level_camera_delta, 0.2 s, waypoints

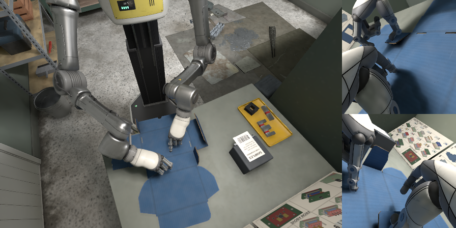R -63 727 179, 32 94 -10, 90 -34 -29, 25, tips 15 24 123, 16 83 124, 7 47 80, -11 43 71. L -6 751 312, -1 100 -1, 34 1 94, 73, tips 9 11 132, 17 -110 135, 7 -47 80, -11 -44 71. Base. Camera 766, -3 86 51, 100 3 0

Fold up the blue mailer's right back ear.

R508514502500500500505t499494500i500500500m500500500r500500500 L500506500500501501485t501495501i501496498m500500499r500500500 B500500500
